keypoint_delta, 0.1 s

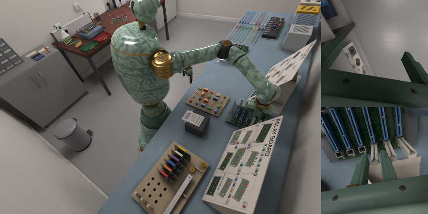R 396 782 500, 1 100 0, 83 -1 -55, 22. L 96 991 1122, 0 100 0, -43 0 90, 110. Base. Camera 1697, -12 77 63, 99 15 0

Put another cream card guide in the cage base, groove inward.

R500483499 B500500500
